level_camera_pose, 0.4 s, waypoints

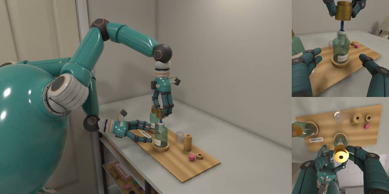R 58 353 815, -1 100 -1, 48 0 -88, 30, tips 0 -24 145, 12 23 146, -12 24 147. L 2 451 813, 97 23 4, 4 1 -100, 96, tips 0 57 145, 12 -56 147, -12 -56 147. Camera 533, 0 33 94, 100 1 0
R514588454499600499548500412030t500500500i500500500m500500500 L500613453597523504504501400096t500500500i500500500m500500500

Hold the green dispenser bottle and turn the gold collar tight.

R514593454499600500547500412015t500512496i500492498m500491498 L506614453597523504504501400068t500486500i500513500m500513500
